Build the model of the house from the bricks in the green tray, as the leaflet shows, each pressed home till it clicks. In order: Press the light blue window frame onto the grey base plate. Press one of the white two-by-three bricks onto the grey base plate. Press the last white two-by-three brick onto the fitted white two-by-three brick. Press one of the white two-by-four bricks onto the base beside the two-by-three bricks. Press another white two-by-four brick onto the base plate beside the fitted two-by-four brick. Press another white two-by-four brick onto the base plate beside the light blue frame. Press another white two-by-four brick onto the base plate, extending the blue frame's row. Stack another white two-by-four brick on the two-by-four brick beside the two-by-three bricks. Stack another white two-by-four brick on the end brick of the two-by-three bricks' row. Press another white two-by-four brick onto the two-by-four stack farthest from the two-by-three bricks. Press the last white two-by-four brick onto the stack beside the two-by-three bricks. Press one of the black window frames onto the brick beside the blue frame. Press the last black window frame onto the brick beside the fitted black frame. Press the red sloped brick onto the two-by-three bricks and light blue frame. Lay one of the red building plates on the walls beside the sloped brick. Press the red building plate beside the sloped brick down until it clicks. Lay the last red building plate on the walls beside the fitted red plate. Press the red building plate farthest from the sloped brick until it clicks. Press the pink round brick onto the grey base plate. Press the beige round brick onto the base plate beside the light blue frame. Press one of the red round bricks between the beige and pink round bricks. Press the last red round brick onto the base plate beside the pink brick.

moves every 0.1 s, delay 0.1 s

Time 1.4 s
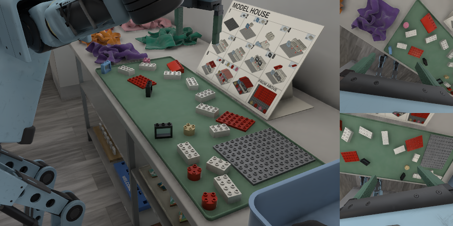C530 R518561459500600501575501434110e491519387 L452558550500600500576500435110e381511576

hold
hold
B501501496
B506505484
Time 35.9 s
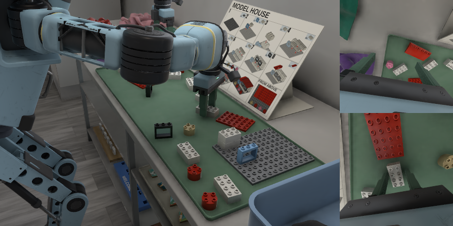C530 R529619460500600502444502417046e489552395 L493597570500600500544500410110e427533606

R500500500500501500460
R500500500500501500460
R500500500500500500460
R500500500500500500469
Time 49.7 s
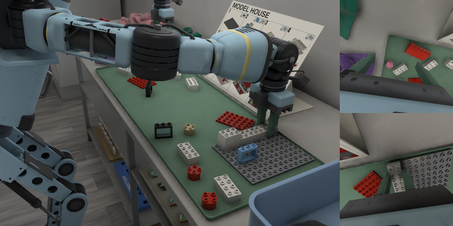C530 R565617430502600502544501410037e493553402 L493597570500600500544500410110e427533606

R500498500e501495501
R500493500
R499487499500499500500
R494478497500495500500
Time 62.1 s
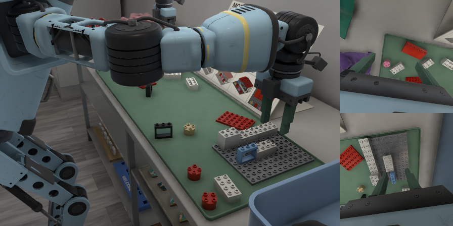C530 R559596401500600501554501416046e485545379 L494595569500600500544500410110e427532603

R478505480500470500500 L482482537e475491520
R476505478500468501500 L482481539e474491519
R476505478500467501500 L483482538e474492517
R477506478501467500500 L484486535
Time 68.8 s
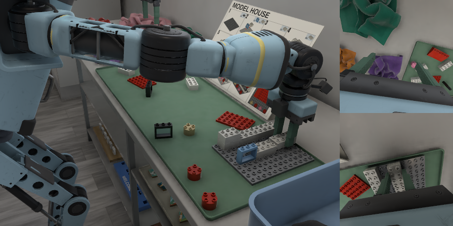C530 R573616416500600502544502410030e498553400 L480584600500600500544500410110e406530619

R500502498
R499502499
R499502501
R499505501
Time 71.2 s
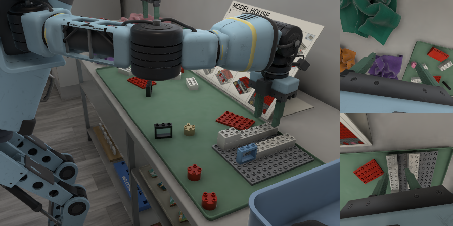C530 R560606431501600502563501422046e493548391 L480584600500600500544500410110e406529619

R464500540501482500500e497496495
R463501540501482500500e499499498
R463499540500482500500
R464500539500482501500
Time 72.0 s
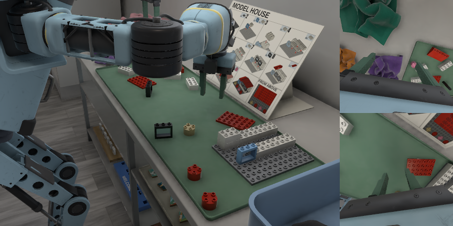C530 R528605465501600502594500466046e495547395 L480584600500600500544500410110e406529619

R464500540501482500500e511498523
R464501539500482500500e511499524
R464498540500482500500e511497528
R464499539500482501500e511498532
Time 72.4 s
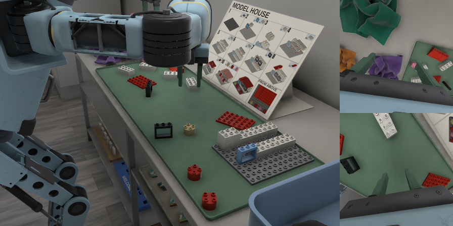C530 R512605482501600502600499493046e500546406 L480584600500600500544500410110e406529619

R464499540500482500500e511500536
R464500539500483500500e509500538
R464499540501483500500e507498542
R464499540501482500500e505498544
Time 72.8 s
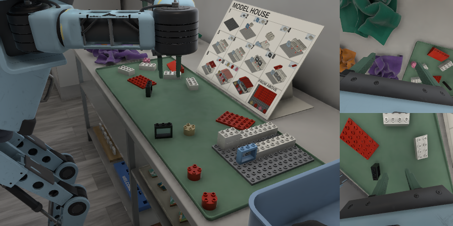C530 R497604500501600502598499520046e504545423 L480584600500600500544500410110e406529619

R463500539500482500500e503500546
R464498540500482500500e500499548
R464499539500482500500e497500549
R464499539500482500500e494500549
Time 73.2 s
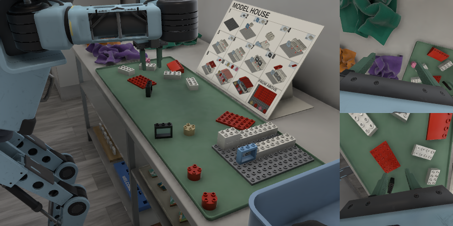C530 R481604517500600501589499546046e505545444 L480584600500600500544500410110e406529619

R464499539501483500500e491499547
R465499538501483500500
R468502535500484500500
R471505531500486500500
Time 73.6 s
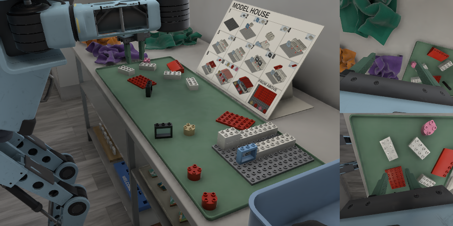C530 R466604534500600501574499567046e500545464 L480584600500600500544500410110e406529619

R477508524501489499500
R484510517501492499500
R491510510500495500500
R496508505
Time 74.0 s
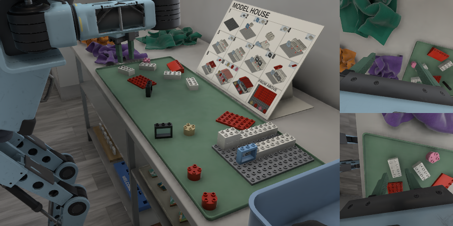C530 R458608542501600502565498576046e495548474 L480584600500600500544500410110e406530619

hold
hold
hold
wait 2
R500505498500501500500
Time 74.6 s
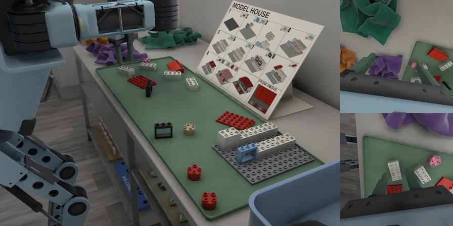C530 R458609542501600502565498576046e495548474 L480584600500600500544500410110e406530619

R500510496
R500516496500501500500
R500519497e501507498
R500516499
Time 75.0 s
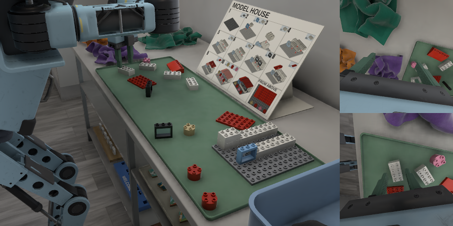C530 R458614541501600502566498575046e495551474 L480584600500600500544500410110e406530619

R500512500
R500507500
hold
hold
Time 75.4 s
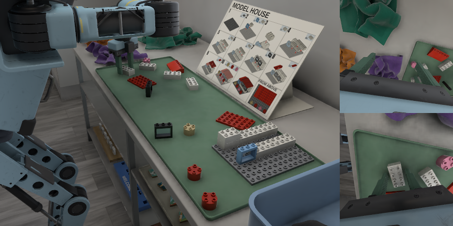C530 R458619541501600502566498575046e495553474 L480584600500600500544500410110e406530619

R500500500500500500460
R500500500500500500460
R500500500500500500463
hold
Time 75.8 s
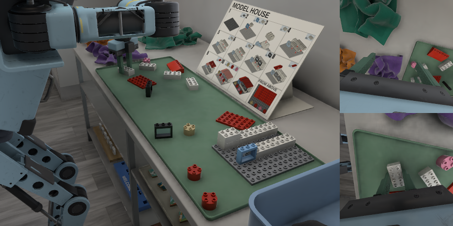C530 R458619541501600502566498575031e495553474 L480584600500600500544500410110e406530619

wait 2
R500499500
R500493500
R501486499500501500500
R505475495500503500500
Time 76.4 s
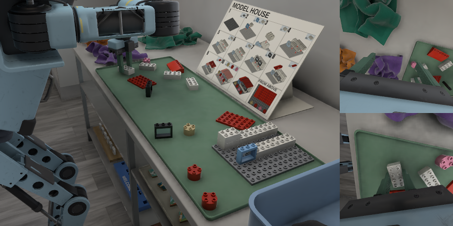C530 R458616540501600502566498575030e495551473 L480584600500600500544500410110e406530619

R510468488500506500500
R519471476500511501500
R529479465500517501500e516485459
R534488459500520500500
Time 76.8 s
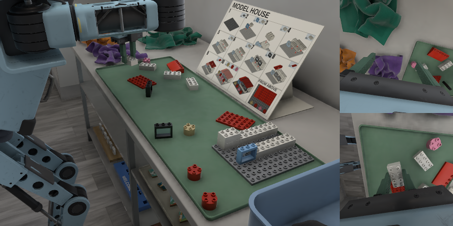C530 R466604531501600502578498563030e501545461 L480584600500600500544500410110e406530619

R535495457499520500500
R535499457499521501500
R536500457500521501500e506500446
R535500457500521500500e502499448
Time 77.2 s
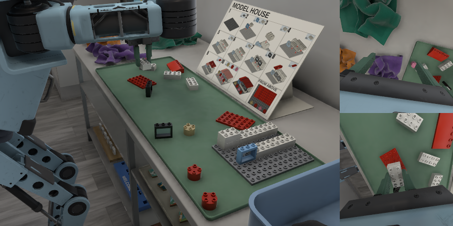C530 R479603514500600502592499539030e505544444 L480584600500600500544500410110e406530619

R535499457499521500500e498497450
R535499457499520500500
R536499458500520500500
R535500457500521500500
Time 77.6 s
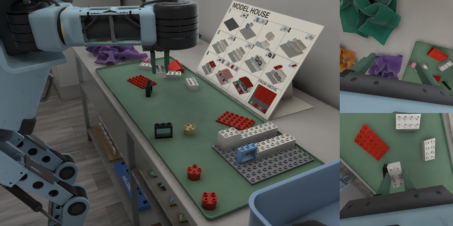C530 R497602493500600502600499505030e503544416 L480584600500600500544500410110e406529619

R535499457500521500500
R535499457500521500500
R536499457499521500500e486499466
R536499457499520500500e485499468
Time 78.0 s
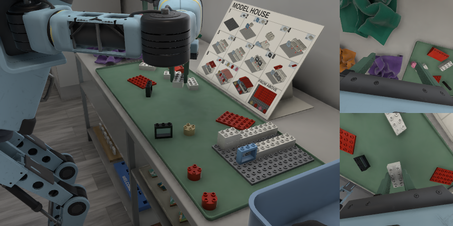C530 R510602476501600502597500477030e498545401 L480584600500600500544500410110e406529619

R535499458500520500500e485501472
R535498457500521500500e485500475
R535500457500521500500e487500480
R535500457500521500500
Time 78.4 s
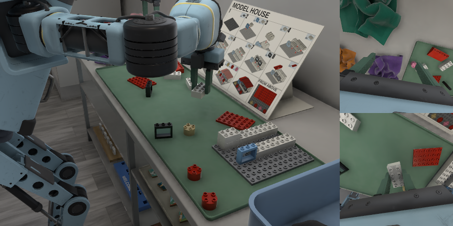C530 R527601455501600502583501445030e490545387 L480584600500600500544500410110e406529619

R535500458499521500500
R535499458499521500500
R535500458500520500500
R532503461500518500500
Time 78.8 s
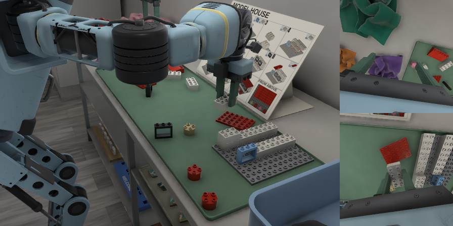C530 R542601437500600502562502422030e487546382 L480584600500600500544500410110e406529619

R528507465499517500500
R521512474499513499500
R514515483500508499500
R507514491500504500500e502500502
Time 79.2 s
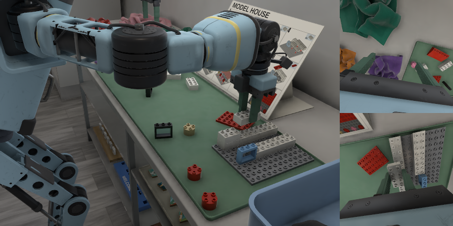C530 R552606425500600502545501411030e487548382 L480584600500600500544500410110e406529619

R503510497
R501504500
hold
hold
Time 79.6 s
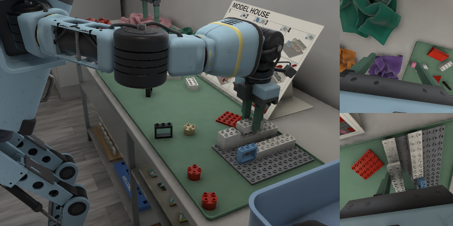C530 R553609424500600502544501410030e487548383 L480584600500600500544500410110e406529619

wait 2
R497504500499500499500
R494507499498500499500
R495508498
R497507498
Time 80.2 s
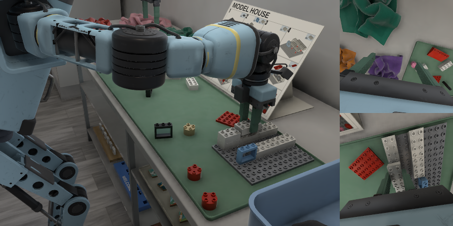C530 R551610424501600500544499410030e487548382 L480584600500600500544500410110e406529619

R499504498
R499502498
R499502499
R499503501
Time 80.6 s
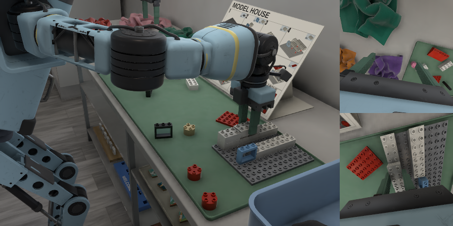C530 R551611423502600500544499410030e486549381 L480584600500600500544500410110e406530619

R499506501
R500510501
R500514500
R500517500
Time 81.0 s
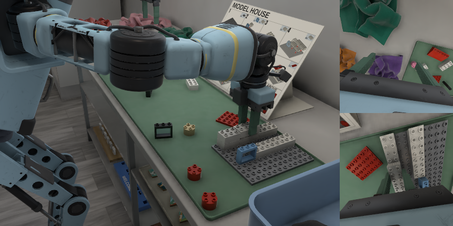C530 R551612423502600500544499410030e486549381 L479584600500600500544500410110e406529619

R500515500
R500514500
R500509500
R500504500
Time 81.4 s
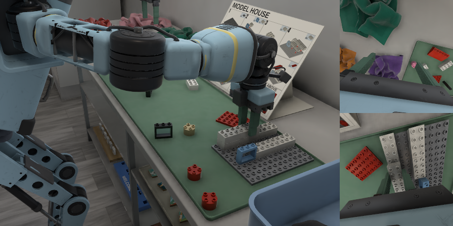C530 R551612423502600500544499410030e486549381 L479584600500600500544500410110e406530619

R500502500
hold
hold
hold
R500501501500500501516
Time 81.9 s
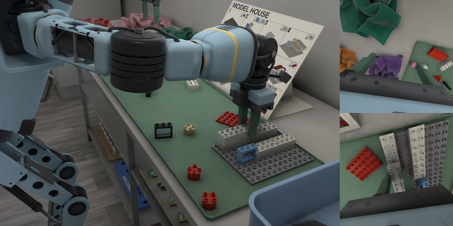C530 R551612423502600500544500410030e486549381 L479584600500600500544500410110e406529619

R500500501
R500495500
R500489501
R496481508500501500500
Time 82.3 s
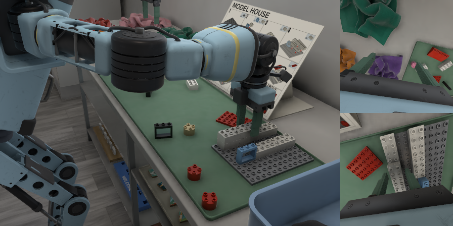C530 R551610423501600500544500410046e486549381 L480584600500600500544500410110e406529619

R490476518500503500500
R483481531500505500500
R477491542500507500500e507494509
R474497547500507500500e509495512
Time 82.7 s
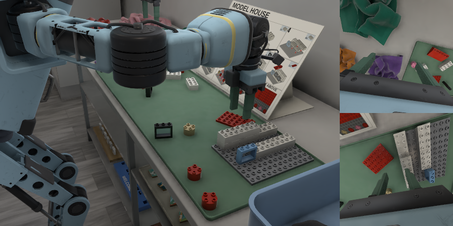C530 R544603436501600500538500407046e488546383 L480584600500600500544500410110e406529619

R474500547501507500500e511497515
R474501546501508500500
R473501546501508500500
R473501546500507500500
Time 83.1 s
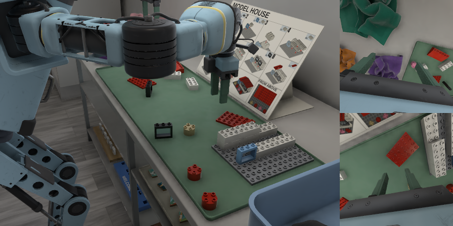C530 R534602454501600500528500404046e491545388 L480584600500600500544500410110e406530619

R473501547500507500500
R474501547501508500500e514497528
R474501547501508500500e514495532
R474501547501508500500e513497534
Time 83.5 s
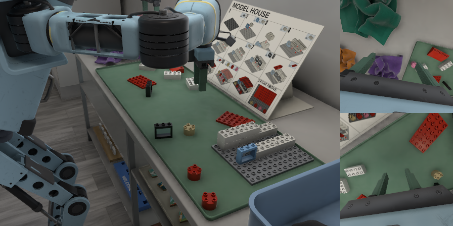C530 R522603474501600500517500401046e497545399 L480584600500600500544500410110e406530619

R473501547501507501500e512498537
R474501547501507501500
R474501546500508500500
R473500547501508500500
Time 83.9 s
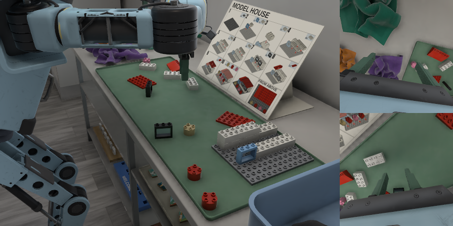C530 R511603495501600501506501400046e503544416 L480584600500600500544500410110e406529619

R473501546501507500500e504498546
R474501546501507500500
R474500547501508500500
R474501547501508500500
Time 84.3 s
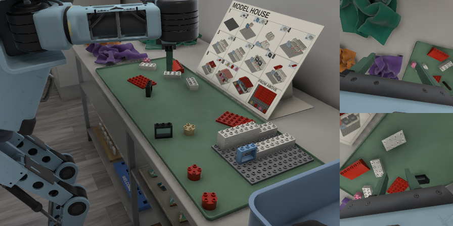C530 R498604518501600501493501400046e505544441 L480584600500600500544500410110e406529619

R473501547500507500500e492498550
R474500546500507500500
R474500545501507500500
R476503541501507500500
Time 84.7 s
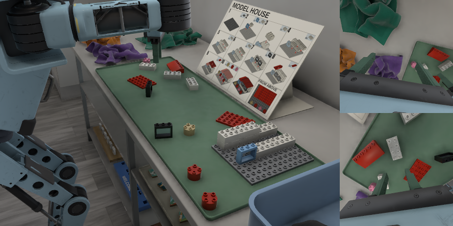C530 R487604538500600501482501402046e500544462 L480584600500600500544500410110e406530619

R479506537501506500500
R483508529501504500500
R488510520501503500500e490504519
R494510511
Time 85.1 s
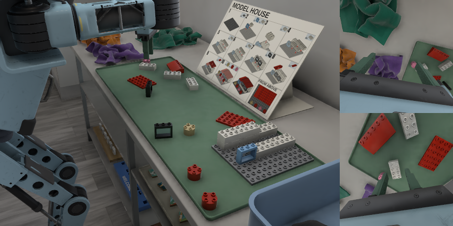C530 R479607551500600501475501403046e494547475 L480584600500600500544500410110e406530619

R498508505
R500505501
R500502500
hold
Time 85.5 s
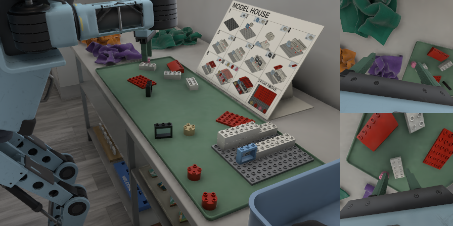C530 R478610552500600502474502403046e494548477 L480584600500600500544500410110e406530619

R500500500
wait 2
R501504498500501500500
R501510496
R501515496
R500517498
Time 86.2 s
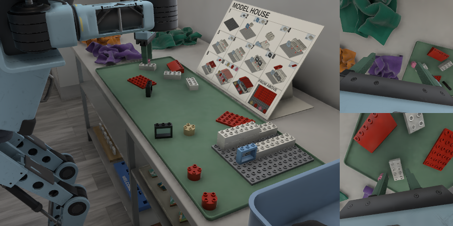C530 R479613551500600502473502404046e494550476 L480584600500600500544500410110e406530619

R500516499
R500512500
R500506500
hold
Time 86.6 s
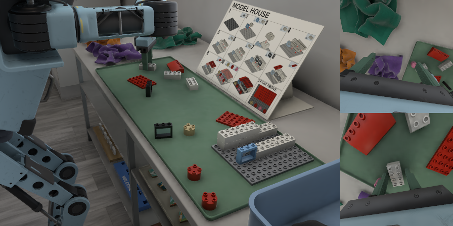C530 R479619551500600502473502404046e494553476 L480584600500600500544500410110e406530619

R500500500
hold
R500500500500500500460
R500500500500500500460
R500500500500500500460
R500500500500500500469
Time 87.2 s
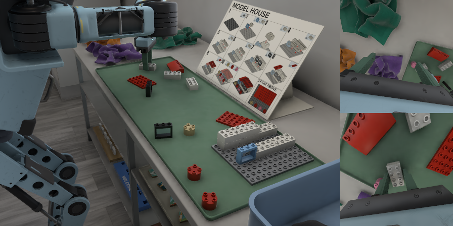C530 R479619551500600502473502404031e494553476 L480584600500600500544500410110e406530619

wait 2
R500499500
R500494500
R501486500
R503475496500499500500e503483496
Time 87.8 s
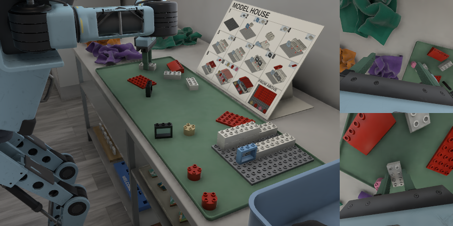C530 R479617551501600502473502404030e494552475 L480584600500600500544500410110e406530619

R507467490
R517469478500496500500
R526479465499494500500
R532490457499493500500
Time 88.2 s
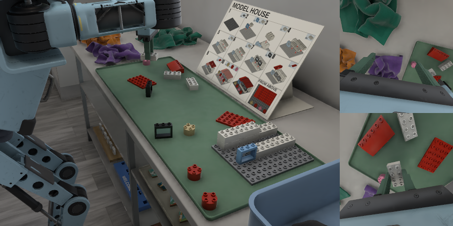C530 R484604544501600502478502402030e499545465 L479584600500600500544500410110e406530619

R533496456500492500500e515496453
R533499455500492500500e512496452
R532499455499492500500
R533499455499493501500
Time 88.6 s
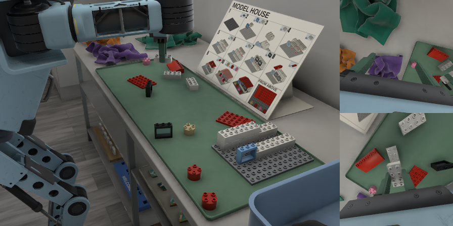C530 R498602524501600502489502401030e504544444 L480584600500600500544500410110e406530619

R533499455499493500500
R533500456499492500500
R533500456499492500500e498499460
R533499455500493500500e496498461
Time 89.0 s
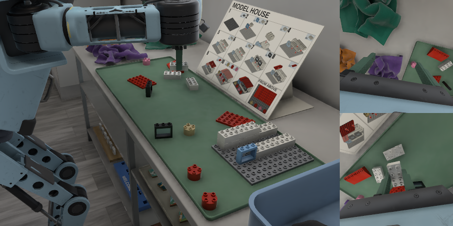C530 R512602505500600502501502400030e505544426 L480584600500600500544500410110e406530619

R532498456500493500500e494498463
R533499455499492500500
R533499456499492500500
R533500455500492500500
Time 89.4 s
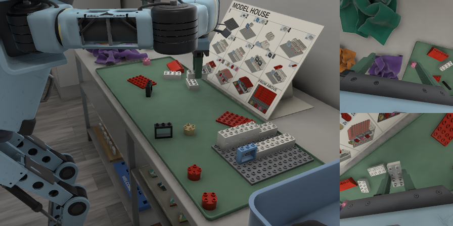C530 R527601485500600502513502401030e502545410 L480584600500600500544500410110e406529619

R532499456500492499500
R532499455499492499500e491499477
R533499456499493500500e493498483
R533499456500493500500e493500484
